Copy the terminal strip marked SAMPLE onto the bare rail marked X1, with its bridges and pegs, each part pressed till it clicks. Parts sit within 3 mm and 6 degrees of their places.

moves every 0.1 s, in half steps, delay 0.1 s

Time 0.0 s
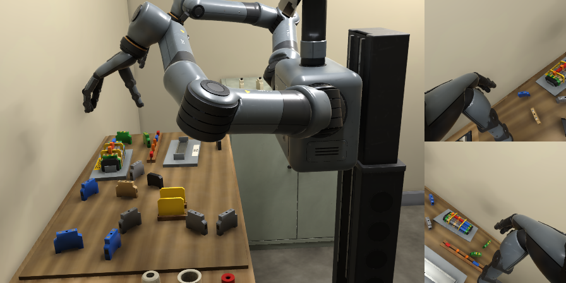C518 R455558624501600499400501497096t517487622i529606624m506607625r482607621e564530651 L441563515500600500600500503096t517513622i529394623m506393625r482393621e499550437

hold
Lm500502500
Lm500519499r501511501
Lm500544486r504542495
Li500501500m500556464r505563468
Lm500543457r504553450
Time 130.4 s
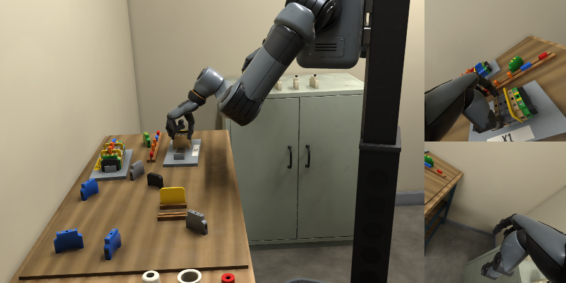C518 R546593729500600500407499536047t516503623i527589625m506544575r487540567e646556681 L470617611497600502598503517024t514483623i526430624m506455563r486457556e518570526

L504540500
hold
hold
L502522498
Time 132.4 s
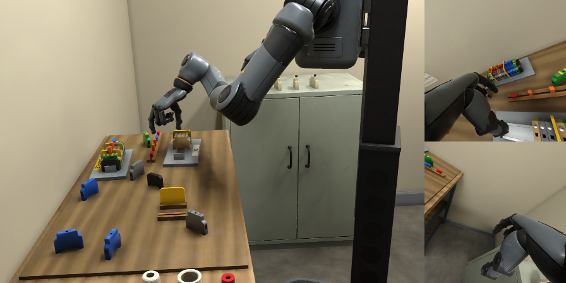C518 R545593730500600500407500536047t516503623i527589625m506544575r487540567e646556681 L459604591499600500583501556047t516497623i527411625m506457573r487460565e517569523

L465500438500460500500r500500502
L463502438500460498500m500500501r500500501e496496498
L463504440500462498500m500500501
L463506440498462500500
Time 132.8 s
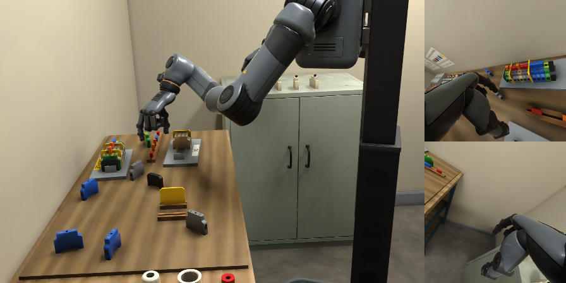C518 R545593730500600500407500536047t516503623i527589625m506544575r487540567e646556681 L450605576500600501560500580048t516498623i527410625m506456575r487460567e517569522

L463512438498460500500
L465516440500462500500
L467522444500464500500
L472528456500472500500
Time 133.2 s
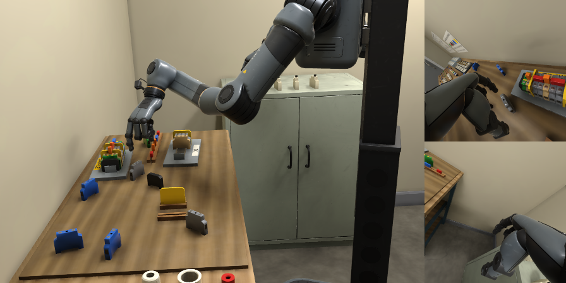C518 R545593730500600500407500536047t516503623i527589625m506544575r487540567e646556681 L444608565500600500538499592048t516498623i527410625m506456575r487460567e517569524

L482530470500480500500
L492520484
hold
L500500500
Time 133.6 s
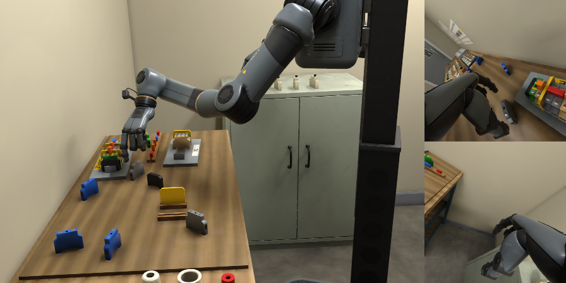C518 R545593730500600500407500536047t516503623i527589625m506544575r487540567e646556681 L441612561501600501530499595048t516498623i527410625m506456575r487460567e516569525

hold
hold
L500516500498496502500t501496500i500502500e498500500
L500532500498494504500t501494500i500504500
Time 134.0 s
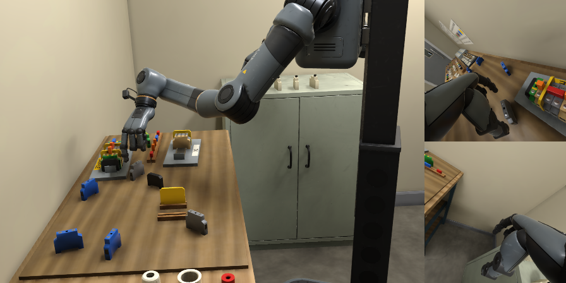C518 R545593730500600500407500536047t516503623i527589625m506544575r487540567e646556681 L441613561500600500529500596047t516497623i527411625m506456575r487460567e516569525

L500536500
L502528500t500495500i500504500
L502516500t500495500i500504500
Li500504500
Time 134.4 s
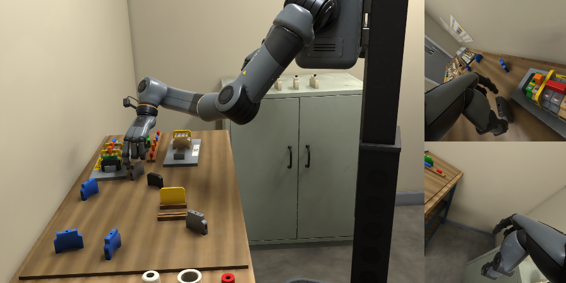C518 R545593730500600500407500536047t516503623i527589625m506544575r487540567e646556681 L441619561499600499527501596038t517490623i527416625m506456575r487460567e517570526

L500500498t500496500i500505500
Li500505500
Lt500498500i500505500
Lt500497500i500505500
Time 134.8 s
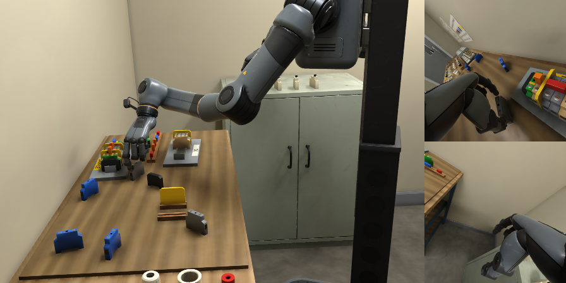C518 R545593730500600500407500536047t516503623i527589625m506544575r487540567e646556681 L441619561499600499527501596031t517487623i526421625m506456575r487460567e517570526

L500500500t500497500i500505500
Lt500496500i500505500
Lt500496500i500505500
Li500501500
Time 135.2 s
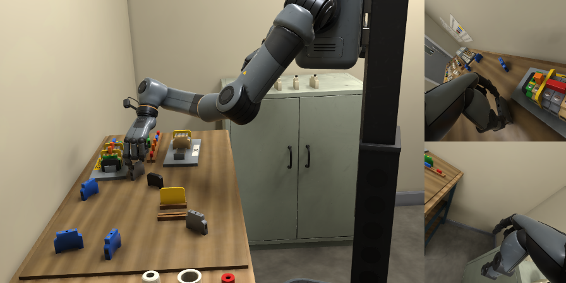C518 R545593730500600500407500536047t516503623i527589625m506544575r487540567e646556681 L441619561499600499527501596026t517484623i526426625m506456575r487460567e517570526

Lt500494500i499507499m500500499r500500499
Lt501487498i499514496m500500497r500500497
Lt501481496i498520494
Lm500500497r500500497
